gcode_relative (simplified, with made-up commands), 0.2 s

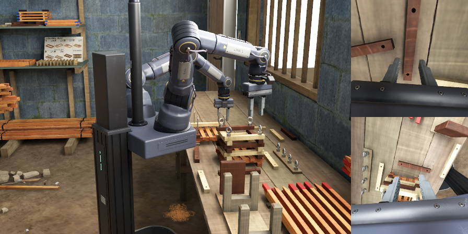R 241 -467 282, 0 0 -100, -99 16 0, 38. L 640 158 51, 0 0 -100, 84 -54 0, 38. Base. Camera -852 -1479 670, 55 79 -27, 82 -57 -1

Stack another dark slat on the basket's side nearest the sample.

T2 G91 G1 X-1.6 Y-2.5 Z-19.2
